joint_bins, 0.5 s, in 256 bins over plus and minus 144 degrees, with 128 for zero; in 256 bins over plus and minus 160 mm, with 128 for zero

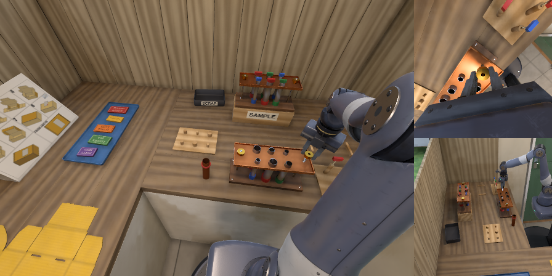R joints 18 26 88 0 65 -165, 466 -134 180, 0 0 -100, -55 -83 0, 28. Torso joints 518. Base. Camera 19 166 702, 66 11 -74, 17 -99 0

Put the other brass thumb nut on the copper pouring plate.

128 129 129 128 127 128 47 128 128 128 128
